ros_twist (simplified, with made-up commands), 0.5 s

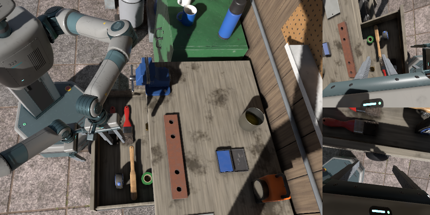R 521 -85 45, 15 15 -98, 71 -71 0, 128. L 689 3 288, 34 9 -94, -68 -67 -31, 44. Camera 966 -199 1326, -20 39 -90, 77 64 10

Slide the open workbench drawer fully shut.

right_twist: {linear: {x: 0.028, y: 0.029, z: -0.001}, angular: {x: 0.00, y: 0.00, z: 0.00}}
right_gripper: {position: 0.128}
left_twist: {linear: {x: -0.002, y: 0.001, z: 0.001}, angular: {x: 0.00, y: 0.00, z: 0.00}}
left_gripper: {position: 0.044}
